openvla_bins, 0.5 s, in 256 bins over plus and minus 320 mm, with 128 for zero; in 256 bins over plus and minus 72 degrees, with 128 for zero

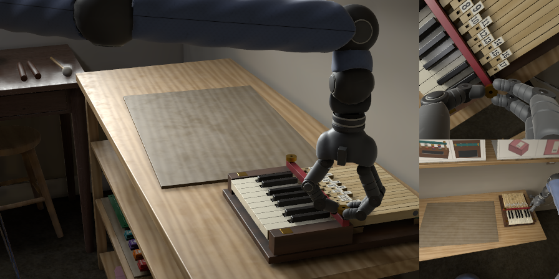R 255 143 1348, 0 93 38, 93 13 -34, 11, tips 0 -18 158, 15 16 159, -15 15 159. Base. Camera 714, -1 -93 -37

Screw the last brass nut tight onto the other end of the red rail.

128 128 128 128 190 154 22 128 124 130 128 132 130 128 132 129 128 128 128
